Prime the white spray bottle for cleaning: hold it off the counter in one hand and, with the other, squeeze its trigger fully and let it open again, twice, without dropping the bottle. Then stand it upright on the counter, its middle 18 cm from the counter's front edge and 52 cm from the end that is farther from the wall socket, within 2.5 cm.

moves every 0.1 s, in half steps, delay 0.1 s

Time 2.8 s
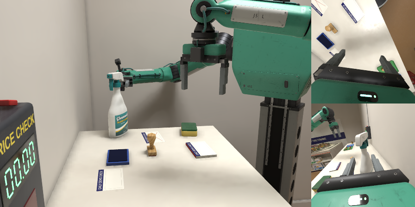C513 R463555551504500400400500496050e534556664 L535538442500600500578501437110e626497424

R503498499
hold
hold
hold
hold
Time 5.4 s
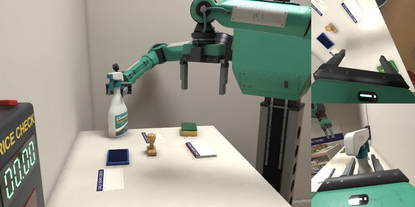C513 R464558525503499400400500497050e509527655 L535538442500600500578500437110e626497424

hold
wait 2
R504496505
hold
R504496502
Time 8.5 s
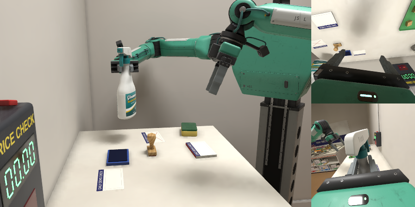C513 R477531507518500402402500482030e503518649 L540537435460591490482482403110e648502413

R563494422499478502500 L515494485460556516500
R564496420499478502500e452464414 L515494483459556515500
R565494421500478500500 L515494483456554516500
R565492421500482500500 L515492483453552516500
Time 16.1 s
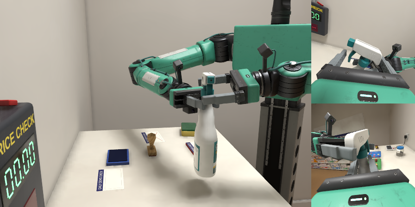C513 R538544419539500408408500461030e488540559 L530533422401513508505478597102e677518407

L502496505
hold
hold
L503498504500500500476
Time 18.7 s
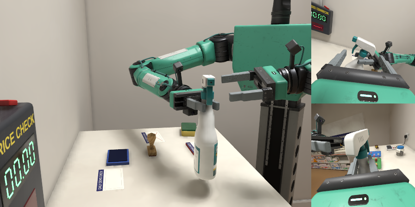C513 R538546419539500408408500461030e488542559 L548531421401512508505478597102e695515409

R502546501 L546492499
R501536503 L529494501
R501522503 L514496503
R501506503
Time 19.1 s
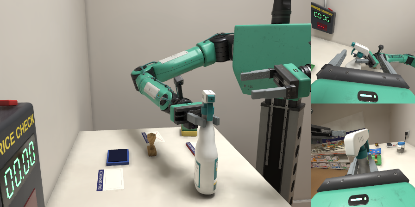C513 R538556419539499408408500461030e490548558 L559529420401512508505478597102e706512411

hold
hold
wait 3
L498498504
hold
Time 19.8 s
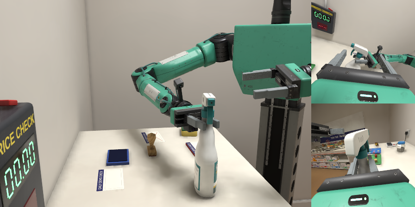C513 R538557418539499408408500461030e491548558 L560529420401512508505478597102e707512411

hold
hold
R500502504500500500520
hold
hold
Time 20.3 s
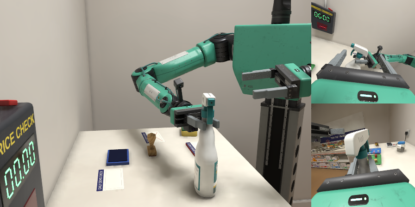C513 R538557418539499408408500461031e491548558 L559529420401512508505478597102e706512411

R501496503
R499496506
R497496514
R489498530
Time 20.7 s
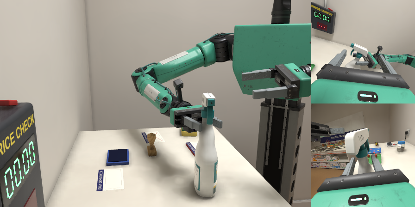C513 R538557419539499408408500461050e491548559 L559530420401512508505478597102e706512411

R481498549
R475498566
R469498578
R469498578
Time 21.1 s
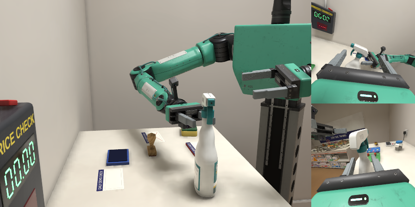C513 R534557428538499408408500462050e488547568 L559530420401512508505478597102e706512411

R473498569
R481498553
R489498535
R494498520
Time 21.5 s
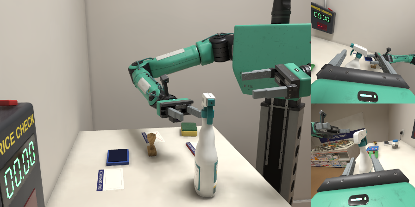C513 R528557443538499408408500462050e485543583 L559529420401512508505478597102e706512411

hold
hold
R502498501
hold
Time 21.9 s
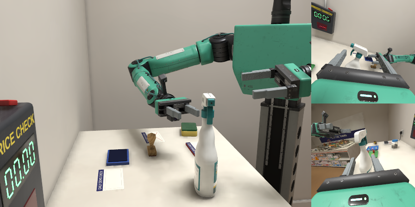C513 R527557445539499408408500461050e485542585 L559530420401513508505478597102e706512411

hold
hold
R502498501 L501498503
hold
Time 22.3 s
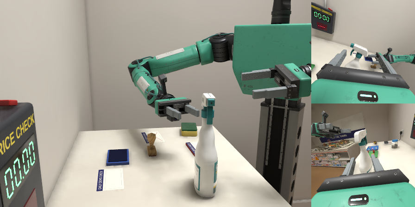C513 R527557445539499408408500461050e485542585 L559529420401513508505478597102e706512411

hold
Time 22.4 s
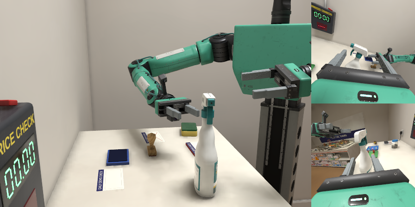C513 R527557445539499408408500461050e485542585 L559529420401512508505478597102e706512411

hold
hold
hold
hold
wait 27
done
